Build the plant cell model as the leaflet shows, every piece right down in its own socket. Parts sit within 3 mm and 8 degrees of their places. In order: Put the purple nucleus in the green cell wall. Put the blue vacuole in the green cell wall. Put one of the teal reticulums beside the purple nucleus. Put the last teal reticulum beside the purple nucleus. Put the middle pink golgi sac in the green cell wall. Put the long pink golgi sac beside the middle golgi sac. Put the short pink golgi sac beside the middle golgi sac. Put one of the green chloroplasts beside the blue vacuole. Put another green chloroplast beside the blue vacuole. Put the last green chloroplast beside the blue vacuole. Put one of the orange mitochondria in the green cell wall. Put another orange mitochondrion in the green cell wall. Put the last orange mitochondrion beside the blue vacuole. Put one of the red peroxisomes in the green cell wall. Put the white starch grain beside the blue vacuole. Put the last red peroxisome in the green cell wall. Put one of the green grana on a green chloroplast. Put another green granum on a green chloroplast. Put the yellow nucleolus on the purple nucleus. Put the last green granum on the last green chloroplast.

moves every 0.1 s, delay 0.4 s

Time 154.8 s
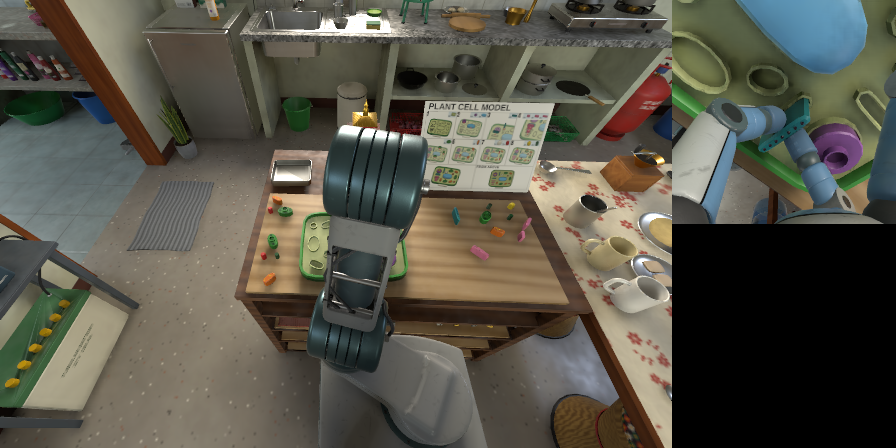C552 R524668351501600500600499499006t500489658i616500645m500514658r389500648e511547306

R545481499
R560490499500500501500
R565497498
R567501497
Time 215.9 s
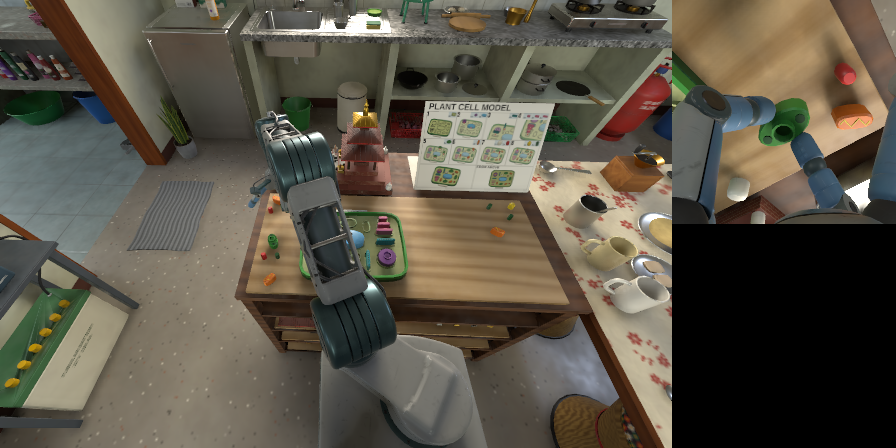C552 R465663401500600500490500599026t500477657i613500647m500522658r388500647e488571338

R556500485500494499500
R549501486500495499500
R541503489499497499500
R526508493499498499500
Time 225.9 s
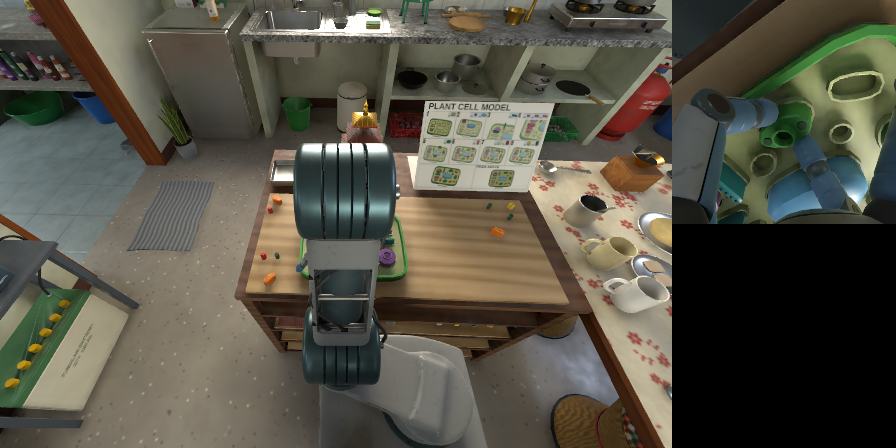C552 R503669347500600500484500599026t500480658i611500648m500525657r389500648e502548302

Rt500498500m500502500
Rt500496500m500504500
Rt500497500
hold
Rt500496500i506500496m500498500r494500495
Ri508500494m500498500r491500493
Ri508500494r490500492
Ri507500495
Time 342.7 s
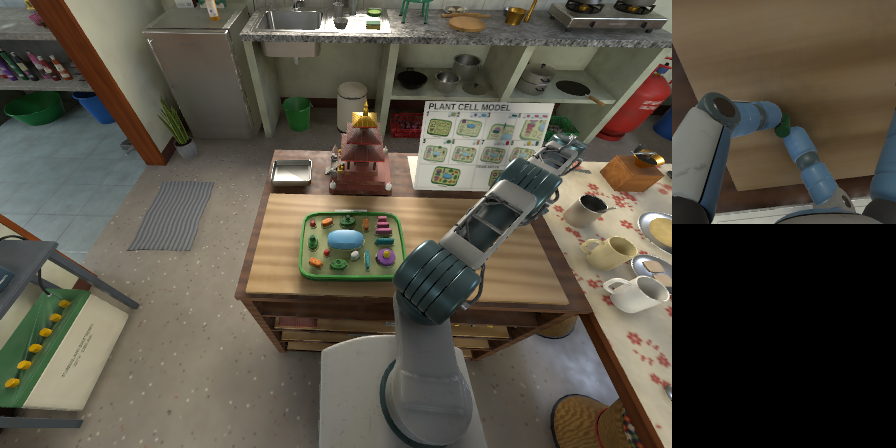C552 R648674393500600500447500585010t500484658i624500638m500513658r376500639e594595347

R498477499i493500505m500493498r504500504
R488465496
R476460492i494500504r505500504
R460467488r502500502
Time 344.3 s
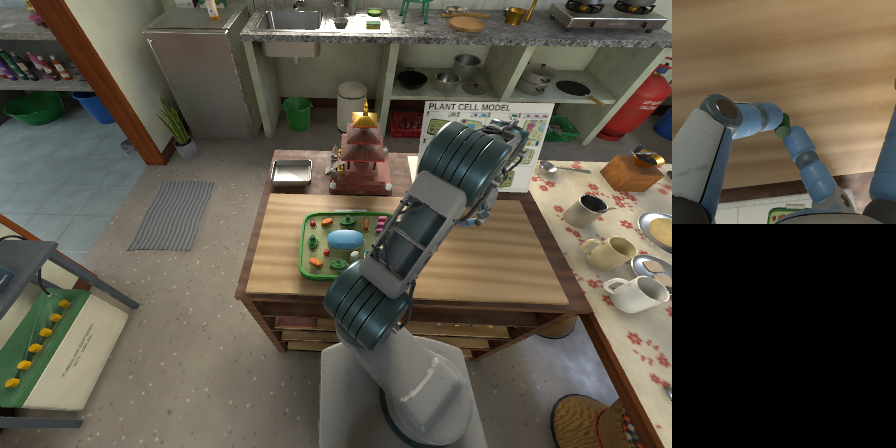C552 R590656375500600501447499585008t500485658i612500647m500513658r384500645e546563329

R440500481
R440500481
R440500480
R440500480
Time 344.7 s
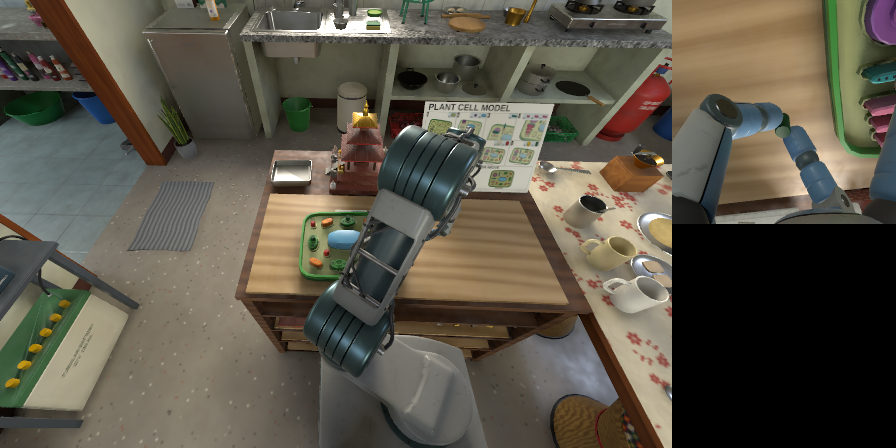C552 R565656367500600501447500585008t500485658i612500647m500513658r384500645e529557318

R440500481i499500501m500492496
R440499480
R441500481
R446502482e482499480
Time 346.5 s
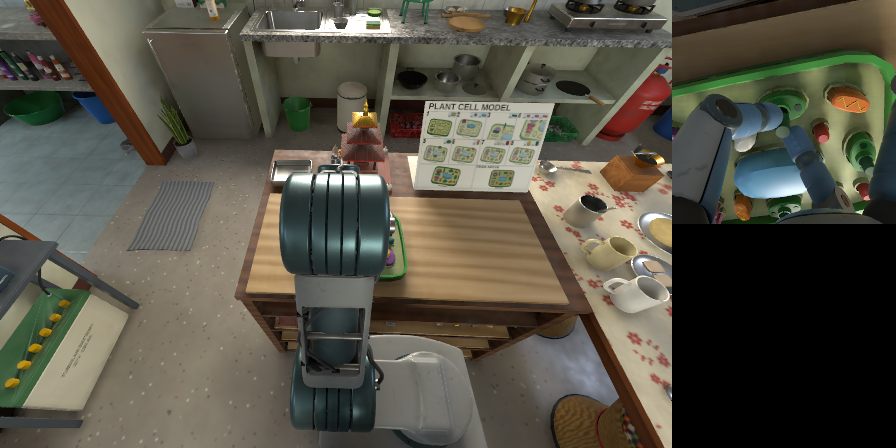C552 R503661348500600500447500585008t500485658i612500648m500512658r384500645e500549293

R500505500
R500504500
R500504500
hold
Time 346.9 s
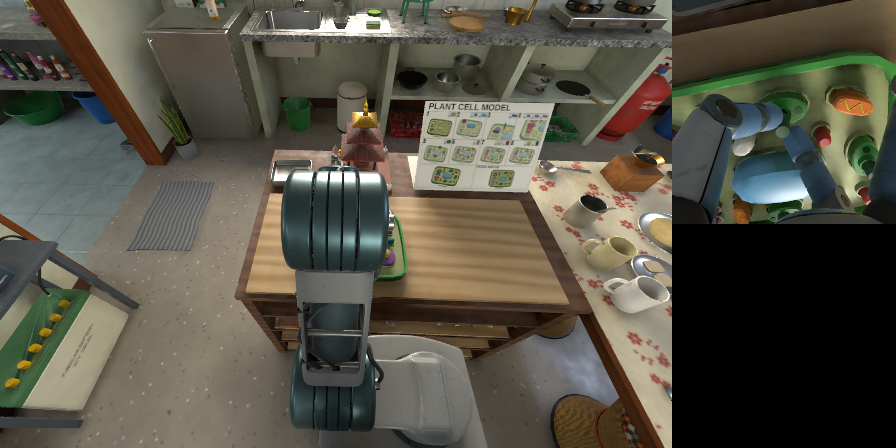C552 R503663348500600500447500585008t500485658i612500648m500512658r384500645e500550294

hold
hold
Rt500502499m500496498
R500500500500499500500t500500499m500499500
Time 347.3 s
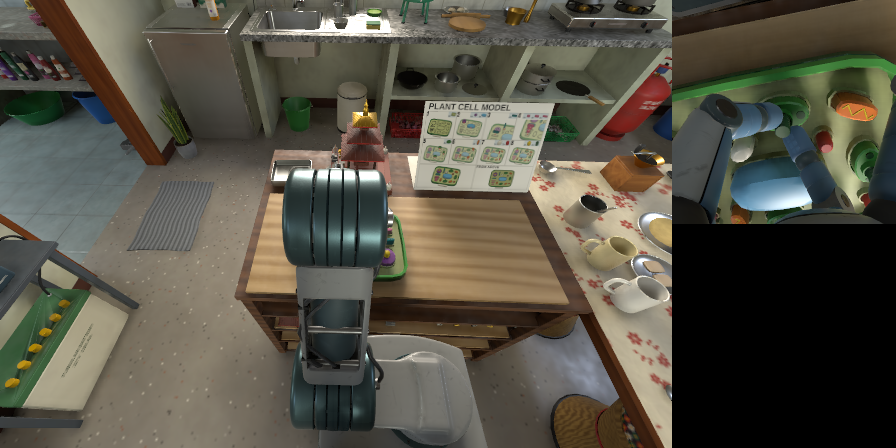C552 R503665349500600500447500585008t500485658i612500648m500512658r384500645e500551296

Rt500498500m500502500
Rt500496500m500504500
R501499500t500490500i503500498m500512499r498500498
R501496500t500479500i508500494m500523499r495500496
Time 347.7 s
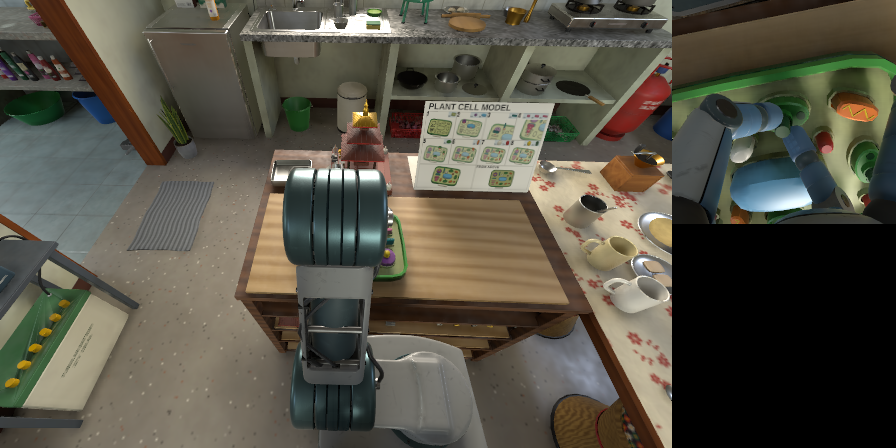C552 R503665349500600500447500585008t500485658i612500648m500512658r384500645e500551296

R500488500t500482499i510500493m500521499r494500495
R499479500500501500500t500489500i509500493r495500495
R495466496500500500500i506500495m500506500
R489455490500498500500r498500498
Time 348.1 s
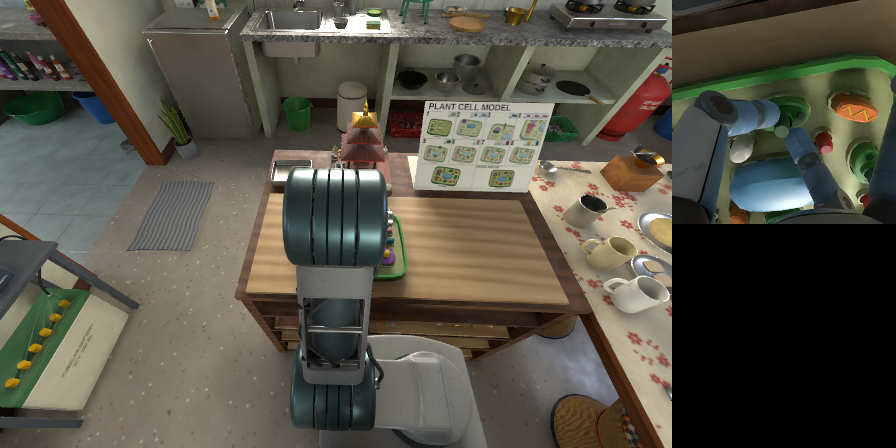C552 R503665349500600500447500584017t500480658i612500648m500516658r383500645e500551296

R477453480500495500500i502500498
R466460472499493500500r499500499
R458472466499492500500r499500499
R453482462499491500500
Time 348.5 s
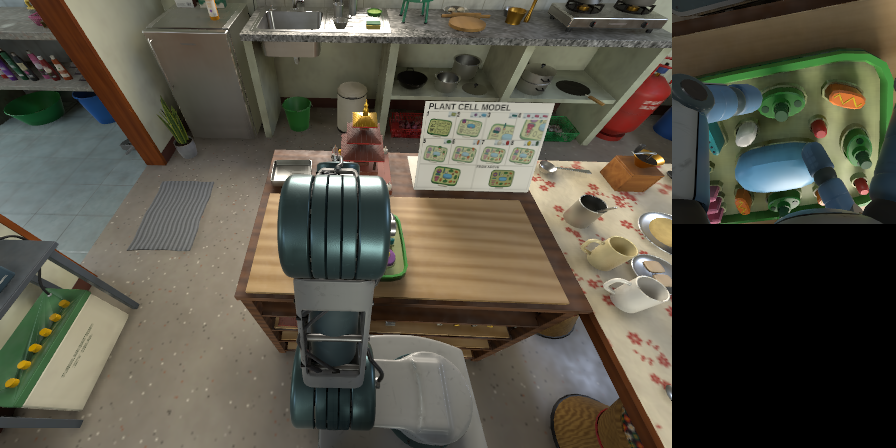C552 R502656348500600500447500585055t500463658i622500640m500537657r378500640e500548289

R451491459499490500500
R450497459499490500500
R450500459499490501500
R452501460499490501500e503499489
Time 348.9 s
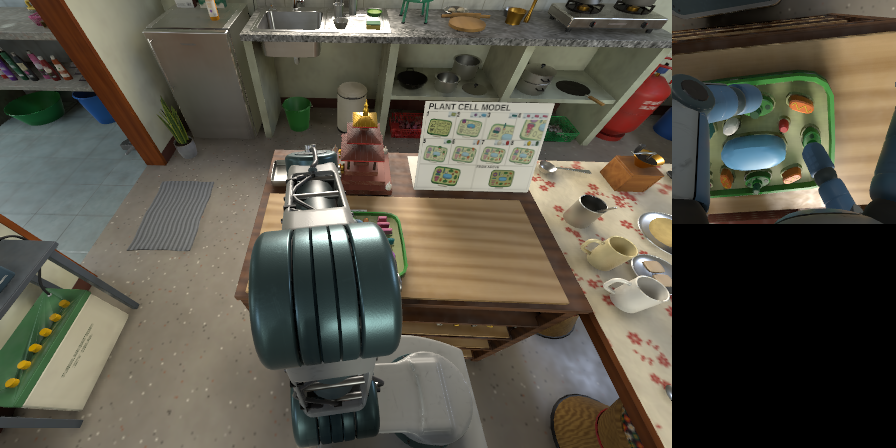C552 R489639338500600501440499580055t500463658i624500638m500537658r377500639e498545272

R457500464500491501500e504499496
R463500470500493501500e504499501
R472500477499494501500e501500504
R481500484499496501500e499501503
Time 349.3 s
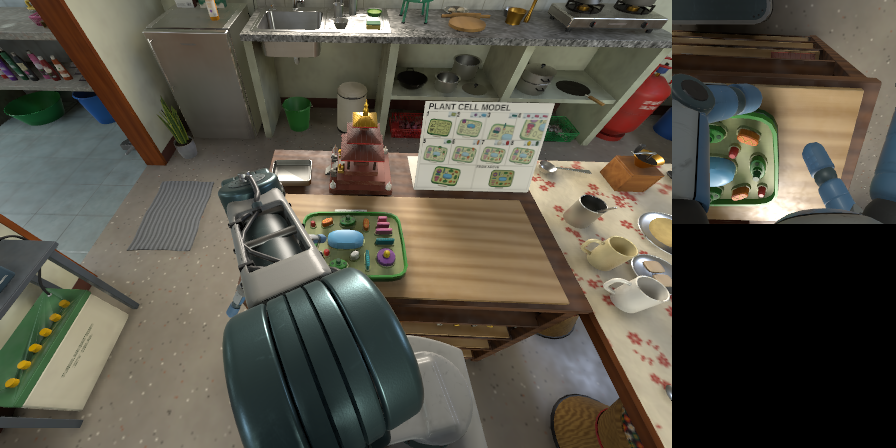C552 R468637321501600500429500571055t500463658i624500638m500537658r376500638e497544261

R491500493499498501500
R497500498
hold
hold
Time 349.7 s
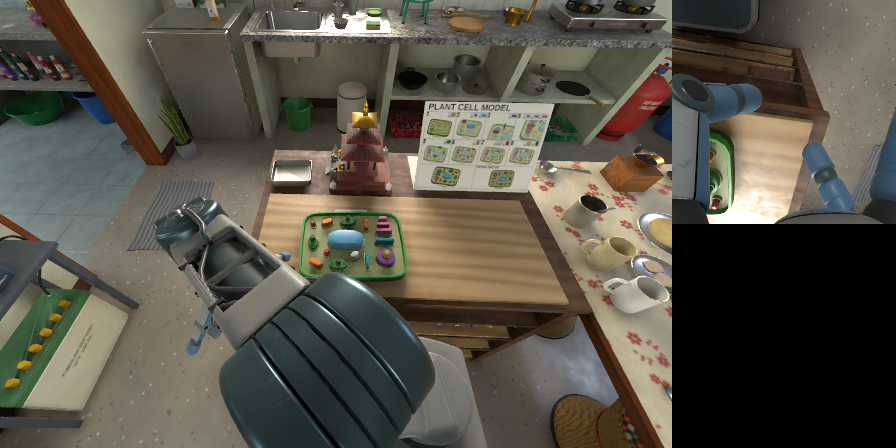C552 R452637308501600501422500562055t500463658i624500638m500537658r376500638e499544260

hold
hold
hold
hold
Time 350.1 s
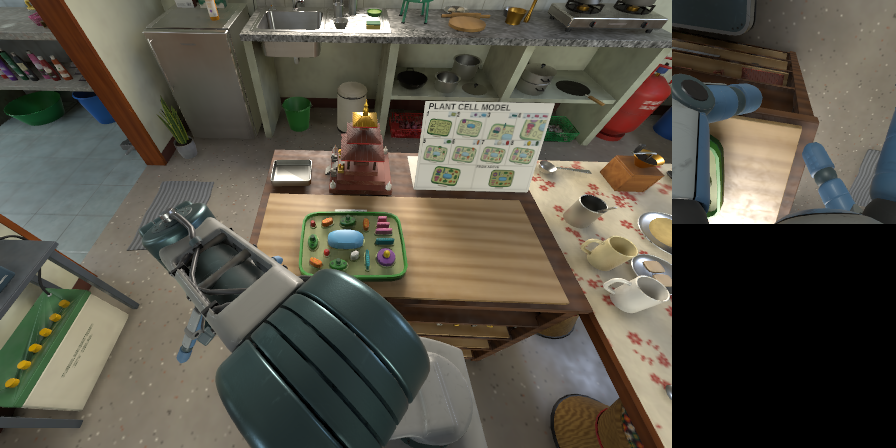C552 R449637306500600500421500561055t500463658i624500638m500537658r376500638e498544261

hold
hold
hold
hold
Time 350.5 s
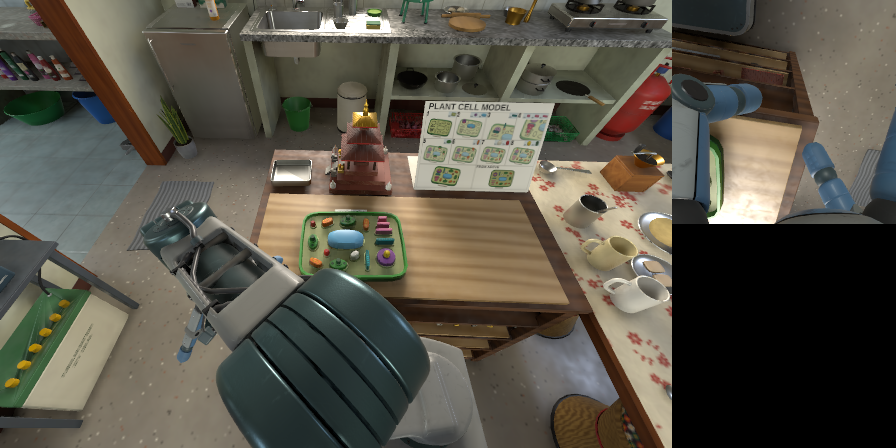C552 R449637306500600500421500561055t500463658i624500638m500537658r376500638e498544261

hold
hold
hold
hold
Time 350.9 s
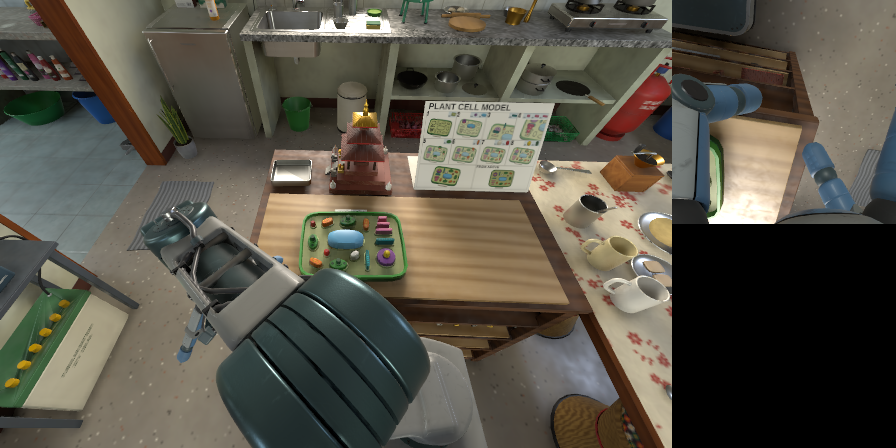C552 R449637306500600500421500561055t500463658i624500638m500537658r376500638e498544261

done
